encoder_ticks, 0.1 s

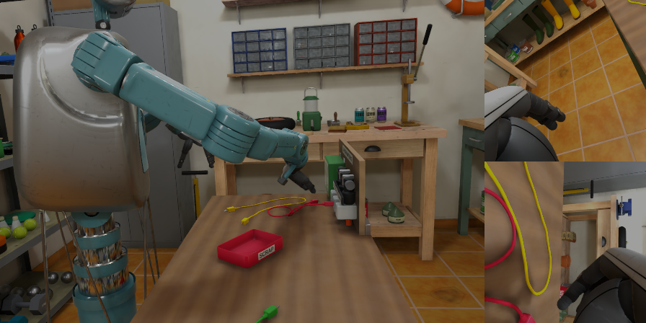R joints 63 32 -74 79 78 -29 -75, 607 -88 52, 64 7 -77, -11 99 0, 12, tips 15 28 124, 15 67 126, 7 44 74. L joints -9 36 1 144 24 -89 28, 341 285 87, -11 0 -99, -99 0 11, 96, tips 15 12 123, 21 -106 124, 4 -106 125. Torso joints 275. Base. Camera 95 -1102 371, 29 94 -20, 95 -30 -6
2761,2416,1201,2950,2935,1715,1189,12,15,28,124,15,67,126,7,44,74,1942,2457,2064,3684,2320,1033,2362,96,15,12,123,21,-106,124,4,-106,125,275,0,0,2048

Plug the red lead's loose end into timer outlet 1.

2763,2412,1206,2938,2985,1704,1128,12,15,28,124,15,66,126,7,44,74,1942,2457,2064,3684,2320,1033,2362,96,15,12,123,21,-106,124,4,-106,125,275,0,0,2048
